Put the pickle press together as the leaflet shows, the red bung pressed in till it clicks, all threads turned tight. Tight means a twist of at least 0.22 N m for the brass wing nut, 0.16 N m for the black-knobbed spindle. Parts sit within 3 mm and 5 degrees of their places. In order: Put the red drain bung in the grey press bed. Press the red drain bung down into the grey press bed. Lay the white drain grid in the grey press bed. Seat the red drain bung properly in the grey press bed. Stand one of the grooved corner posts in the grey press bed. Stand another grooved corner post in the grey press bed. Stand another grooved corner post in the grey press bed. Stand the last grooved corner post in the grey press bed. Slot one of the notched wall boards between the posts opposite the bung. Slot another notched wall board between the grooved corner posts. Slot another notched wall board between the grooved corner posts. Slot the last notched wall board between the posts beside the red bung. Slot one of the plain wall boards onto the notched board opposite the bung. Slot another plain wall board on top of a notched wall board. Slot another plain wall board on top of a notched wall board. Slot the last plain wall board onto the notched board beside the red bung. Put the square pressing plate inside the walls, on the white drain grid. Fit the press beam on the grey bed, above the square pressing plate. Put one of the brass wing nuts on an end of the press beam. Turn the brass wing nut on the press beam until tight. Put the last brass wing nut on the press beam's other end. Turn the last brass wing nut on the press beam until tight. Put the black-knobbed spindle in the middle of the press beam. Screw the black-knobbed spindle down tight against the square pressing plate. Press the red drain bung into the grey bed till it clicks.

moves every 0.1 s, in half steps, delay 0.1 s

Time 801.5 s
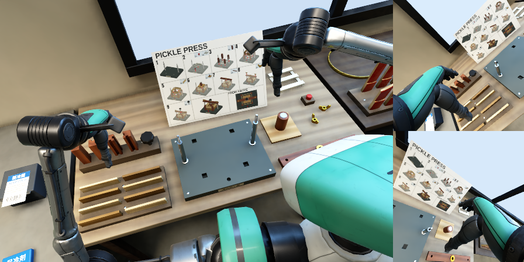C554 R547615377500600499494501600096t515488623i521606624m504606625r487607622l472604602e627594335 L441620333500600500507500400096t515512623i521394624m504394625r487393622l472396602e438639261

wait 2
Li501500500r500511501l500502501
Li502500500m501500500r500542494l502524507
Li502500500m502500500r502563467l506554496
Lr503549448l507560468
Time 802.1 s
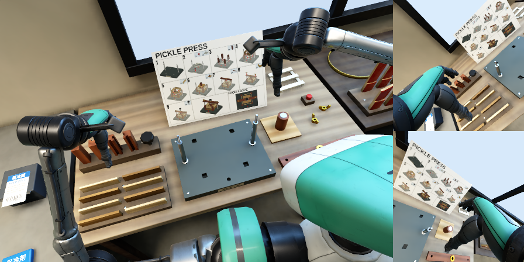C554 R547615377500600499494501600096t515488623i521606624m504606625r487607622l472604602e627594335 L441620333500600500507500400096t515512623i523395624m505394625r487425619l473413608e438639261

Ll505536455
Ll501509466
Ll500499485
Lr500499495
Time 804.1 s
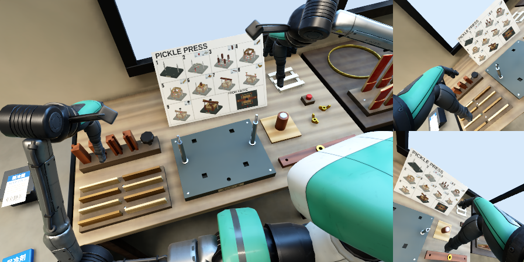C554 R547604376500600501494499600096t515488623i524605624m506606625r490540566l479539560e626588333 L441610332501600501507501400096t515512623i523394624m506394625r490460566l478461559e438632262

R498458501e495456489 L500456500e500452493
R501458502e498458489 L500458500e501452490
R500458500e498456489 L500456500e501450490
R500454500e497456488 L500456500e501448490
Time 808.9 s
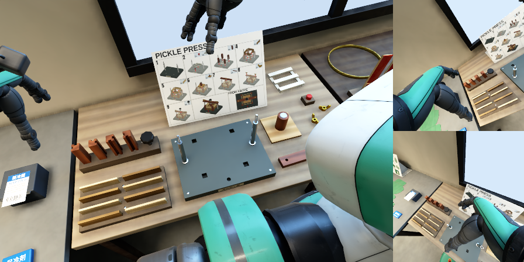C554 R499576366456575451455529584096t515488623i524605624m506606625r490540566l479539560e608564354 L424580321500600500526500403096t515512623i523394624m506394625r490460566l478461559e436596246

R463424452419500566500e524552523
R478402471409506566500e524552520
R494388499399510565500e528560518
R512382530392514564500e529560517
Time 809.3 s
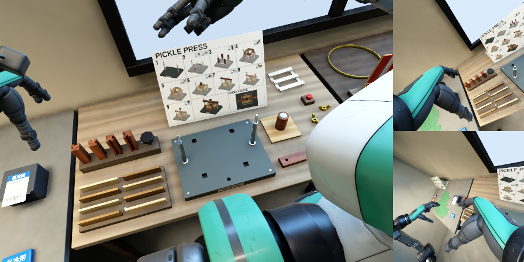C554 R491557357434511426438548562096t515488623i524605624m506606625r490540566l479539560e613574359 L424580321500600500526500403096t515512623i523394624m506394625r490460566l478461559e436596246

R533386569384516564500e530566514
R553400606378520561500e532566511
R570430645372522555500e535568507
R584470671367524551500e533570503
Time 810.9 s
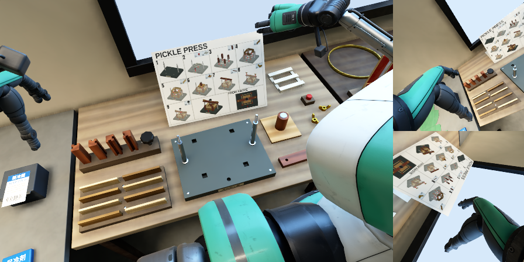C554 R566623442509563577400507505096t515488623i524605624m506606625r490540566l479539560e644615354 L424580321500600500526500403096t515512623i523394624m506394625r490460566l478461559e436596246

R605584468430520508500e537490484
R598562468438520510500e535486485
R589542469444518511500e530490484
R577530469452514513500e525492487
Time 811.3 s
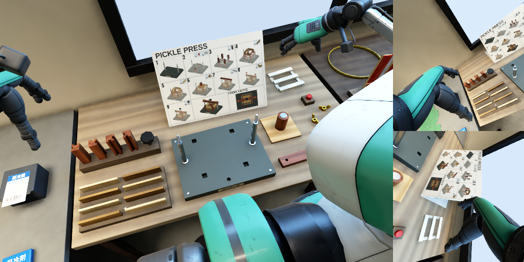C554 R588641433512592537402506517096t515488623i524605624m506606625r490540566l479539560e652615350 L424580321501600500526500403096t515512623i523394624m506394625r490460566l478461559e436596246

R568518472461512512500e523490488
R557510474467510511500e520492487
R546504479472508512500e515492491
R534502483479506511500
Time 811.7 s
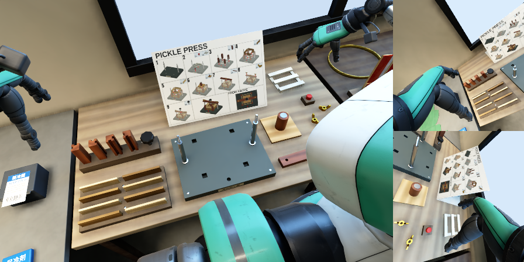C554 R601645427505599510403503524096t515488623i524605624m506606625r490540566l479539560e657613347 L424579321500600500526500403096t515512623i523394624m506394625r490460566l478461559e436596246

R526500489485504507500
R516498492490504504500
R507498496
R501500497498500501500
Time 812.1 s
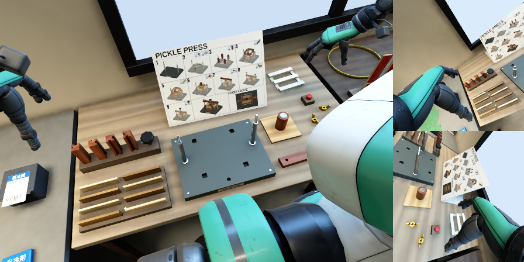C554 R606645424500600500404500527096t515488623i524605624m506606625r490540566l479539560e659612345 L424580321500600500526500403096t515512623i523394624m506394625r490460566l478461559e436596246

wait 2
L500500500
L500502500500502500500
L496508500497506499500
L491518501494510499500
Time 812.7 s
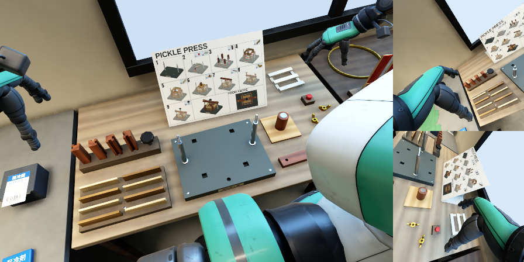C554 R606645424500600500404500526096t515488623i524605624m506606625r490540566l479539560e659613345 L424580321500600500525500403096t515512623i523394624m506394625r490460566l478461559e436596246

L488528503493516500500
L486538504490522499500
Re500500500 L484548505488528500500e498516508
L483556506487534498500e499522510
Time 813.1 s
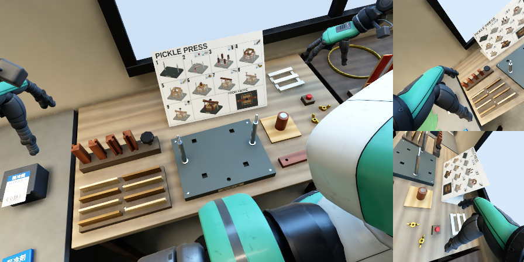C554 R606645424500600500404500526096t515488623i524605624m506606625r490540566l479539560e659613345 L422585322501600495515495401096t515512623i523394624m506394625r490460566l478461559e436597246

L482562509489538497500e498522513
L481572512489544497500e498520513
L485576514491548496500e499522514
L489582516494552494500e499522517
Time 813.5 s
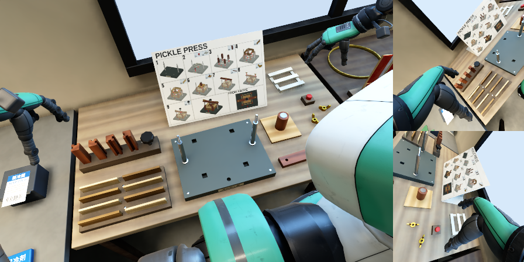C554 R605645424500600500404500526096t515488623i524605624m506606625r490540566l479539560e659613345 L419598323500599486487487402096t515512623i523394624m506394625r490460566l478461559e436601249

L493584519496554493500e499524522
L496588521499556494500e499524524
L500582523501558494500e500520526
L506582525503556493500e499516529
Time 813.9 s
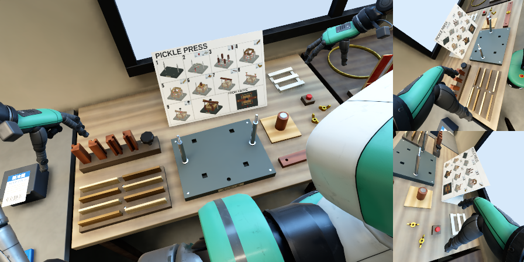C554 R605645424500600500404500526096t515488623i524605624m506606625r490540566l479539560e659613345 L417615327498599484450485414096t515512623i523394624m506394625r490460566l478461559e435606253

L509576525506554494500e501516528
R502500499 L511574526507552493500e501512528
L513566525507548493500e502512529
L512558523509544495500e502510527
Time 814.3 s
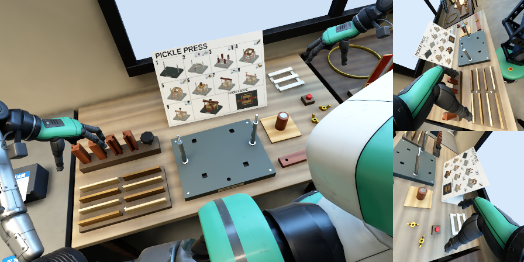C554 R606645424500600500404500526096t515488623i524605624m506606625r490540566l479539560e659613345 L419632333497599489421491440096t515512623i523394624m506394625r490460566l478461559e435609258

L512552519510540496500e501504521
L510544517510534496500e501504521
L510536513509528495500e502504518
L509528511507524496500e501502516
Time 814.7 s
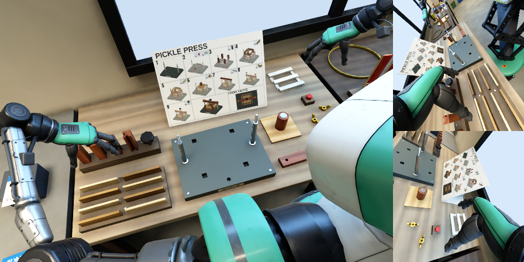C554 R606645424500600500404500526096t515488623i524605624m506606625r490540566l479539560e659612345 L421643338498600496406497465096t515512623i523394624m506394625r490460566l478461559e436610264

L505518509505518497500e502500511
L503512505504510500500
hold
hold
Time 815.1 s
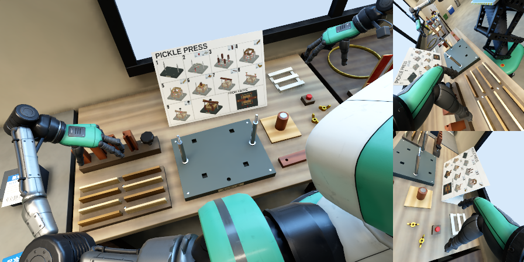C554 R606645424500600500404500526096t515488623i524605624m506606625r490540566l479539560e659613345 L423647340500600500403500478096t515512623i523394624m506394625r490460566l478461559e436611266

L500498500500500500500
hold
Ri500498501 L500500500i500502501
R500510500t500506501i500491501m500494500 Lt500494501i500509501m500506500
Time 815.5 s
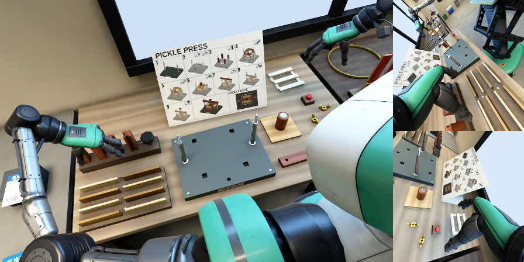C554 R606645424500600500404500526096t515488623i524605624m506606625r490540566l479539560e659613345 L423647340500600500402500478096t515512623i523394624m506394625r490460566l478461559e436611266

R500526500t500511501i500486501m500488500 Lt500489501i500514501m500512500
R499550503t500511501i500488500m500488500 Lt500489501i501512500m500512500
R498574504t500512500i500490500m500488500 Lt500488500i501510500m500512500
R498596504t500512500i500489500m500488500 Lt500488500i500511500m500512500
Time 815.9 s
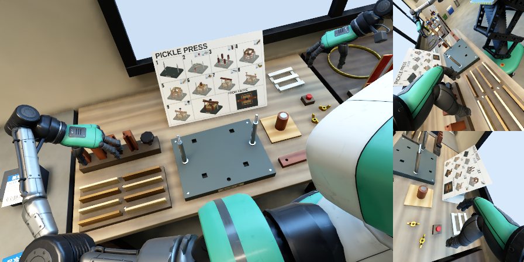C554 R606650424500600500404500526080t515498624i524591626m506595625r490540566l479539560e659614345 L423647340500600500402500478080t515502624i523408626m506405625r490460566l478461559e436611266

R499612506499502498500t500512500i500489500m500488500e491530494 Lt500488500i500511500m500512500
R499610506t500512500i500489500m500488500 Lt500488500i500510500m500512500
R499596503t500511500i500490500m500488500 Lt500490500i500505500m500505500
R498574501t500510500i500494500m500495500 Lt500497500i500503500m500505500
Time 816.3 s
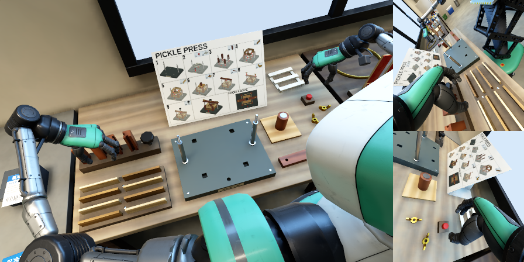C554 R605672425501600499404501527051t515513624i524578626m506580625r490540566l479539560e657621344 L423647340500600500402500478051t515487624i524422626m506420625r490460566l478461559e436611266

R500550500t500502500i500496500m500495500 Lt500497500
R500526500t500503500 Lt500497499i500504499m500503499
R500510500t500503499i500497499m500497499l500501499 Lt501488498i499507499m500506498r500500497l501499498
Rt501512497i499494498m500494498r500501498l501501498 Lt500498500i500501500m500501500r499500500l501500500
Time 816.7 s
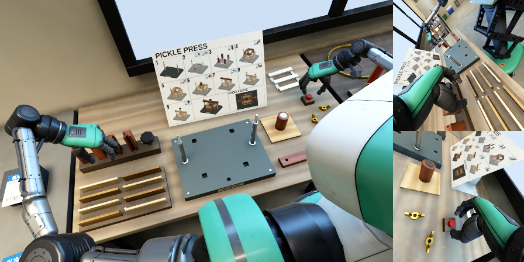C554 R605683425501600499404501527036t515520624i524571626m506572625r490540566l479539560e654625344 L423647340500600500402500478041t515481624i524426625m506425625r490460566l478461559e436611266

Rt500501500i500499500m500499500r500501500l501500500 Lt500503501i500497501m501499501r500500501
Ri500503501m500501501r500500501
Rl500500501 Li500498500
Lm500499500
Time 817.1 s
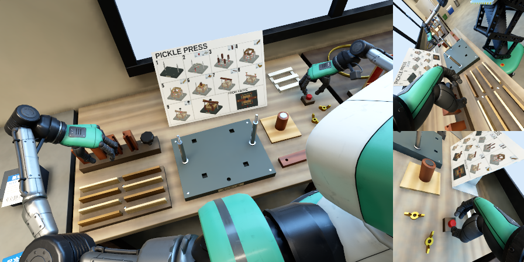C554 R605684425501600499404501527030t515525624i523569625m506570625r490540566l479539560e654625344 L423647340500600500402500478039t515480624i524426626m507426625r490460566l479461559e436611266

hold
hold
R502508499
R502522499502502499500
R502530499
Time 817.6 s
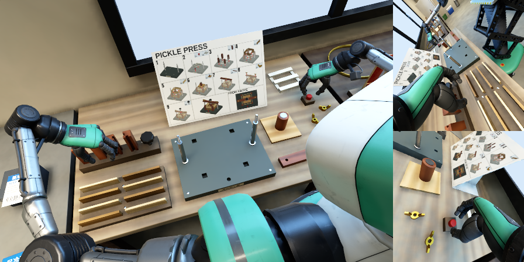C554 R605685425501600500404501527033t515523624i523571626m506570625r490540566l479539560e654625344 L423647340500600500402500478041t515481625i524425625m507425625r490460566l479461559e436611266

R500528500
R500518500
hold
hold
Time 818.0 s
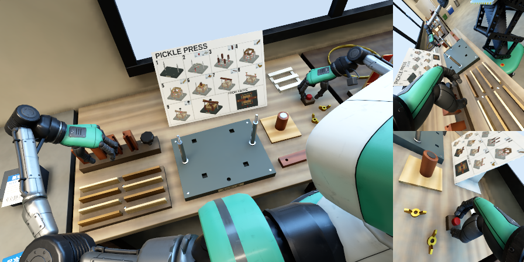C554 R605690425501600500404501528033t515523624i523571626m506570625r490540566l479539560e653627344 L423647340500600500402500478041t515481625i524425625m507425625r490460566l479461559e436611266

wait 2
Rt500504500i500496500m500497500
Rt500505500i500494500m500495500
Rt500505500i500494500m500495500
Rt500504500i500494500m500495500
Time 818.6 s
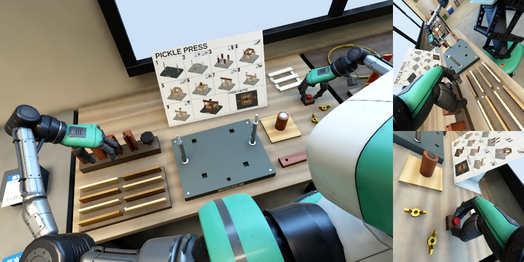C554 R605690425501600500404501528025t515527624i523566626m506567625r490540566l479539560e653627344 L423647340500600500402500478041t515481625i524425625m507425625r490460566l479461559e436611266

Rt500504500i500494500m500495500
Rt500504500i500494500m500495500
Rt500504500i500499499m500500499
Rt500501500i500497499m500498499
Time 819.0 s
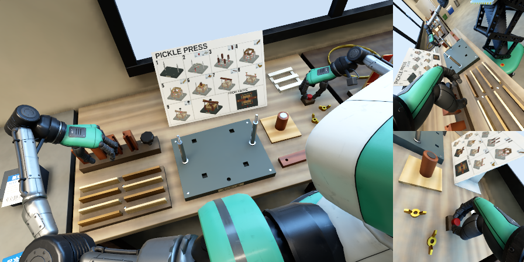C554 R605689425501600500404501528016t515530624i524561626m506562626r490540566l479539560e653627344 L423647340500600500402500478041t515481625i524425625m507425625r490460566l479461559e436611266

Rt500505498i499495498m500496498r500500498l500500498
Rt500506498r500500497
R500496500t501507498i499495499m500496499r500500497l501500497
R502480499r500500497
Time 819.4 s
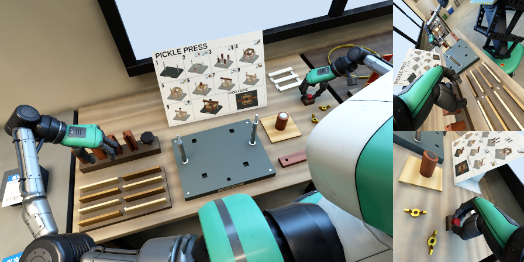C554 R605689425501600500404501528015t515531624i524560625m506562625r490540564l479539558e653627344 L423647340500600500402500478041t515481625i524425625m507425625r490460566l479461559e436611266

R500458496r500500497l500500498
R484436477r500500497l500500498
R465430451r500500497l500500498
R445444421e551474469
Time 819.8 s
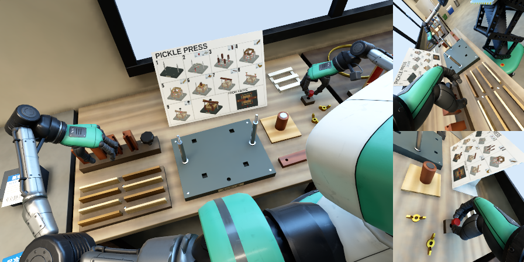C554 R603680422501600500404501528015t515531624i524560626m506561625r490540561l479539555e656625343 L423647340500600500402500478041t515481625i524425625m507425625r490460566l479461559e436611266

R430466402r500501498l500501498
R419478392
R418480391
R420482389r499501499l500501499
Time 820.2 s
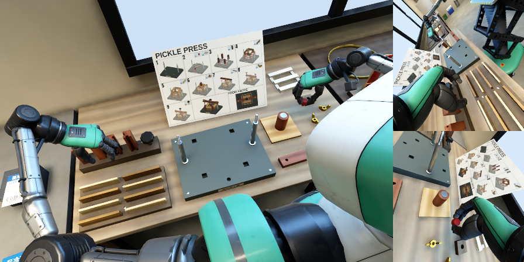C554 R588673402501600501404501528015t515531624i524560626m506561625r491541558l479540553e666621336 L423647340500600500402500478041t515481625i524425625m507425625r490460566l479461559e436611266

R420482389
R418482391
R418480391
R417484392
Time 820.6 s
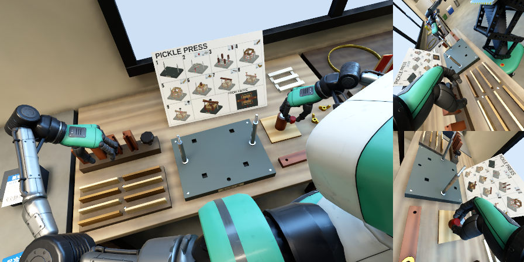C554 R572669380501600501404501528015t515531624i524560626m506561625r490541558l478541552e668620334 L423647340500600500402500478041t515481625i524425625m507425625r490460566l479461559e436611266

R413486394
R408492400e447536533
R400496407
R392504416
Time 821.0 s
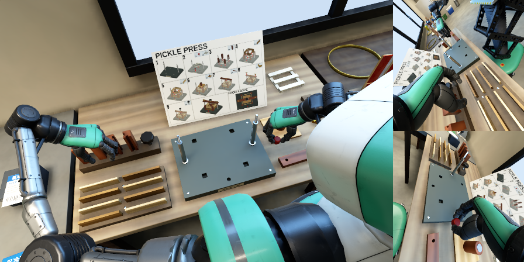C554 R553667358501600500404501528015t515531624i524560626m506561625r490541558l478541552e661626338 L423647340500600500402500478041t515481625i524425625m507425625r490460566l479461559e436611266

R387514424
R382524439
R383530448
R399540459
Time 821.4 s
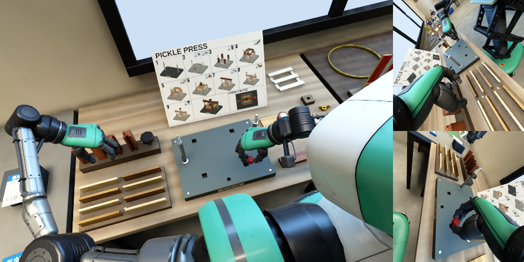C554 R530671344501600500404501528015t515531624i524560626m506561625r490541558l478541552e638638345 L423647340500600500402500478041t515481625i524425625m507425625r490460566l479461559e436611266

R423548470
R457548484
R485538495
R500522500
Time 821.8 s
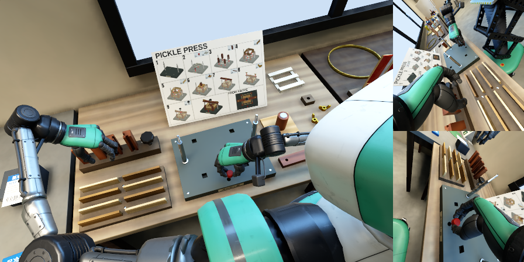C554 R516680338501600500404501528015t515531624i524560626m506561625r490541558l478541552e621645344 L423647340500600500402500478041t515481625i524425625m507425625r490460566l479461559e436611266

R503510501
hold
hold
hold
hold
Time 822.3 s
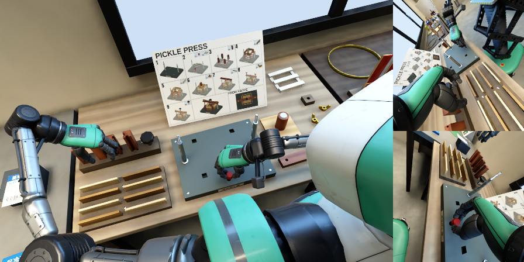C554 R516682338501600500404501527015t515531624i524560626m506561625r490541558l478541552e622646343 L423647340500600500402500478041t515481625i524425625m507425625r490460566l479461559e436611266

R498500501496500498500
R497504502494500494500
R496508500495500496500
R500514500
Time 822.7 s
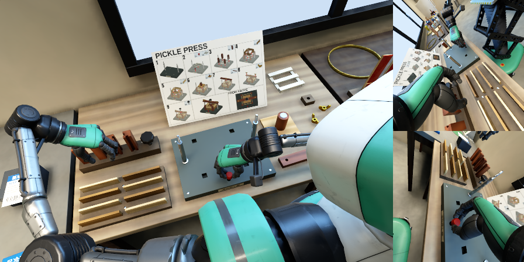C554 R516682338503600497404504527015t515531624i524560626m506561625r490541558l478541552e621646343 L423647340500600500402500478041t515481625i524425625m507425625r490460566l479461559e436611266

R502518499
R502516499
R500510500
hold
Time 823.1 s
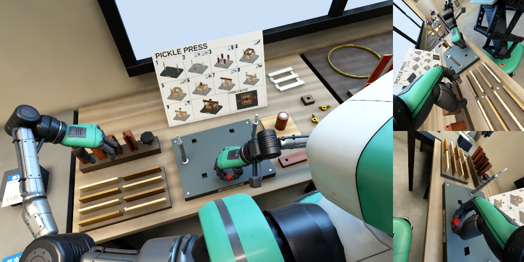C554 R516685338503600497404504527014t515531624i524560626m506561625r490541558l478541552e621646343 L423647340500600500402500478041t515481625i524425625m507425625r490460566l479461559e436611266

hold
hold
R501502502t500504499i500498499m500499500
Rt500501500i500501500m500500501
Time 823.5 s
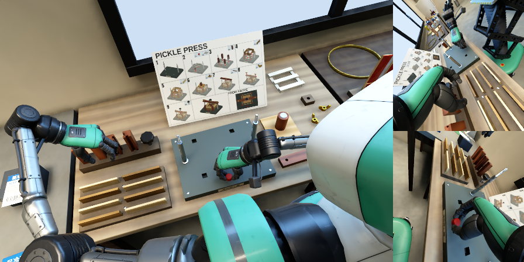C554 R515685338503600497404504527014t515531624i524560626m506561625r490541558l478541552e621646343 L423647340500600500402500478041t515481625i524425625m507425625r490460566l479461559e436611266

R501500502t500499500m500501500
R500498500t500498500i500502500m500502500
R500488500t500498500i500502500m500502499
R500476500t500497500i500503500m500503500e497488511
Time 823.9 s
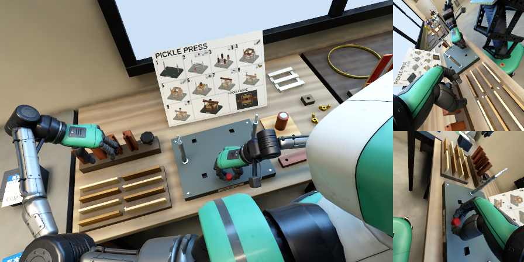C554 R516685338503600497404504527018t515529624i524562626m506563625r490541558l478541552e621646343 L423647340500600500402500478041t515481625i524425625m507425625r490460566l479461559e436611266

R490470504501500502500t500493500i500509500m500507500r500500502l500499502
R480472505504500502500t500495500m500507500r500500504l501498503
R472482508505500504500r500499503l500499502
R474494507505500504500r500500502l500500502
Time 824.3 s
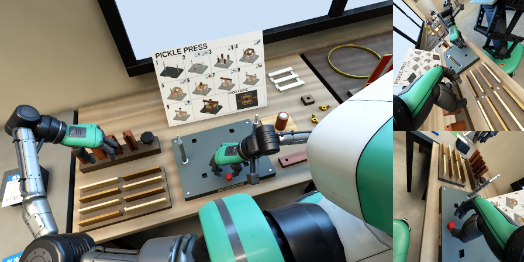C554 R513679339502600499404502528032t515523624i524570626m506570625r490541560l479540555e619644345 L423647340500600500402500478041t515481625i524425625m507425625r490460566l479461559e436611266

R483500503r500500502l500500502
Rr500500502
Rr500500502l500500502
R501500502r500500502
Rr500500502l501500502
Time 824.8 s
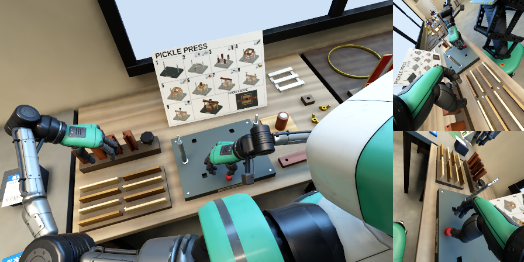C554 R510679340501600500404501528033t515523624i524571626m506571625r490541564l478540558e616644345 L423647340500600500402500478041t515481625i524425625m507425625r490460566l479461559e436611266

Rr500500502
hold
Rr500499501l500499501
R500502500
R500508500
R501518497
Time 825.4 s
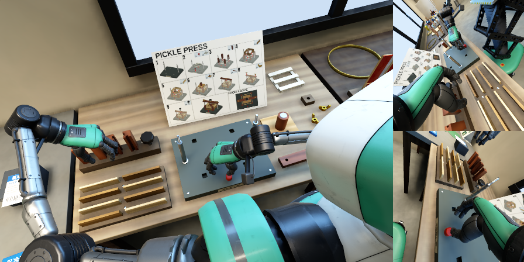C554 R510680340501600500404501528033t515523624i524571626m506571625r490540566l478539560e616644345 L423647340500600500402500478041t515481625i524425625m507425625r490460566l479461559e436611266

R501522497
R502524499
R500526500
R500530500
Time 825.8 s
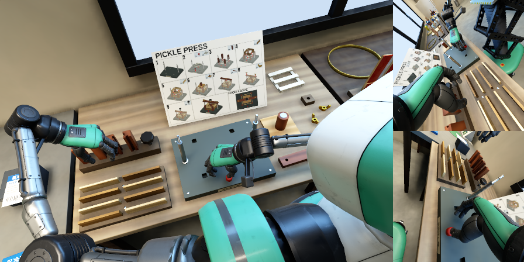C554 R510683340501600500404501528034t515522624i524571626m506571625r490540566l478539560e616645344 L423647340500600500402500478041t515481625i524425625m507425625r490460566l479461559e436611266

R500536500
R501540502t502505500
R502540503t503506500
Rt503507501
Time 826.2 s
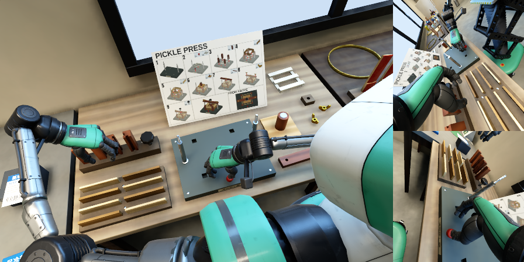C554 R509684339501600500404501527038t512518624i524571626m506571625r490540566l478539560e615646343 L423647339500600501402500478041t515481625i524425625m507425625r490460566l479461559e436611266

Rt504508501
Rt504509501
R503540505t505510500
Rt505511500
R502538503t506507500i500504500m500504500
R501524502499500503500t506501501i500509500m500510501
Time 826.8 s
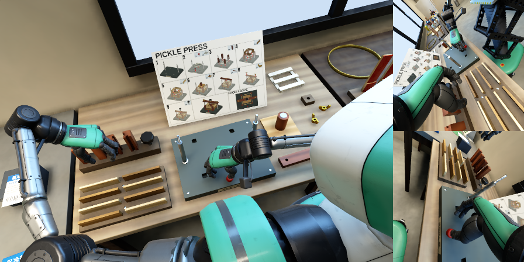C554 R509684339503600500404502527037t513519625i524571626m506571625r490540566l478539560e614646344 L423647339500600501402500478041t515481625i524425625m507425625r490460566l479461559e436611266

R500508500t506493501i500514500m500514500
R500480500499500503500t507484501i500516500m500516500
R502448499t506479500i500514500m500513500
R507406503502502503500t500485499m500508500
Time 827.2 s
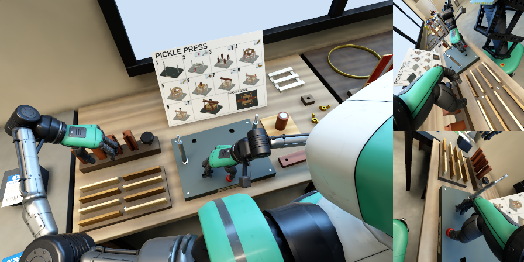C554 R509683339504600499404504527059t518512626i524586626m506586625r490540566l478539560e614645344 L423648340500600500402500478041t515481625i524425625m507425625r490460566l479461559e436611266

R516384507501506502500t496494499e497460530
R535378523501510502500t496500499e509454534
R555384539500516500500
R580406557500524500500
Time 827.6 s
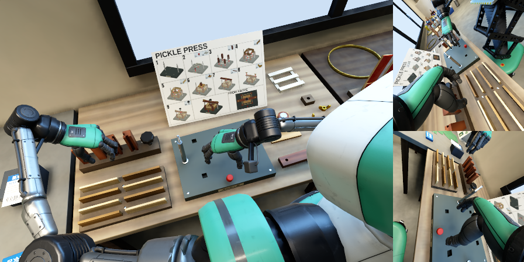C554 R513661341502600500405502531080t516499625i524594626m506594625r490540566l478539560e614638349 L423647340500600500402500478041t515481625i524425625m507425625r490460566l479461559e436611266

R598428571500530500500t499500500
R607454587500532500500
R605470598500532500500
R598486609499532498500
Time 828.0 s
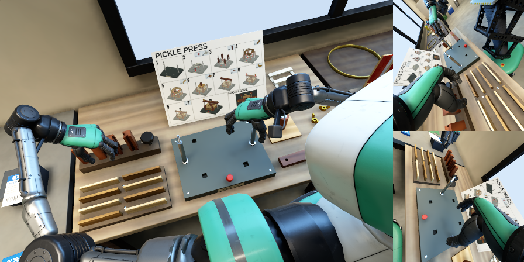C554 R531646355501600500413501549079t515500624i524594626m506594625r490540566l478539560e628632352 L423647340500600500402500478041t515481625i524425625m507425625r490460566l479461559e436611266

R590496616499532498500
R584504622500530500500
R578506623500528500500
R575510625502528499500e536480490
